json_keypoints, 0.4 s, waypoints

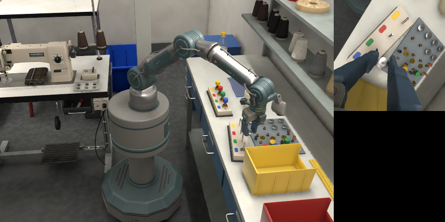R 582 -332 105, 2 26 -97, 85 51 15, 28. Camera 357 -1580 1025, -10 82 -56, 99 12 0
{"arm": {"points": [580.4, -362.7, 221.3, 562.3, -344.1, 101.8, 602.5, -319.8, 108.9]}}

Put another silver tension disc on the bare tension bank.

{"arm": {"points": [552.1, -411.8, 218.6, 538.0, -390.8, 99.3, 576.1, -372.5, 105.7]}}
